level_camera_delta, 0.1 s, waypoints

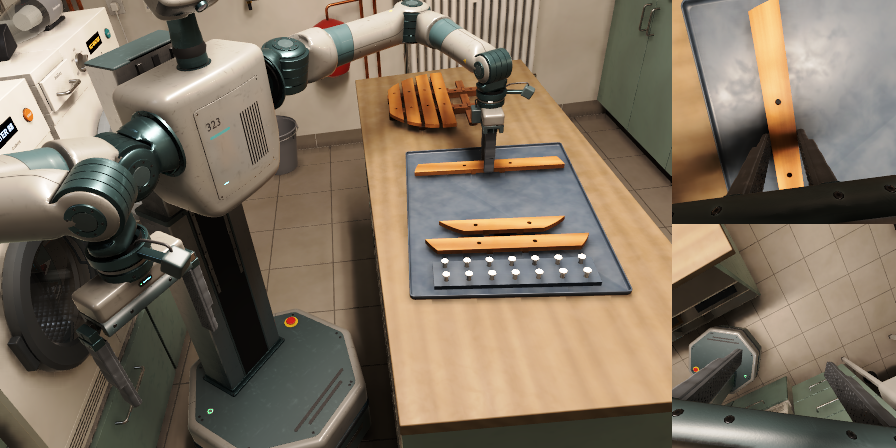R -289 548 463, 0 100 0, -56 0 -83, 128. L 302 763 1201, 0 100 0, -9 0 -100, 39. Base. Camera 791, -7 60 79, 99 12 0

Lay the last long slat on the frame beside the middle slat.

R500500500500500500500 L500475503500500500486 B500500500
